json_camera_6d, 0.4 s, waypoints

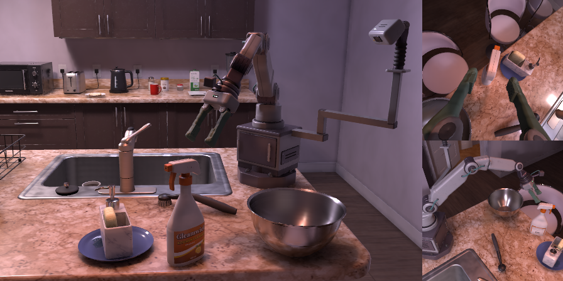R -24 -9 1062, -47 86 -21, -66 -19 73, 60. Camera 574, 1 -97 -25
{"arm": {"position": [-0.024, -0.009, 1.062], "rotation": [-0.587, -0.474, -0.656, -0.662, -0.185, 0.726], "gripper": 0.060}}

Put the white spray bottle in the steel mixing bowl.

{"arm": {"position": [-0.051, 0.037, 1.051], "rotation": [-0.587, -0.474, -0.656, -0.662, -0.185, 0.726], "gripper": 0.060}}
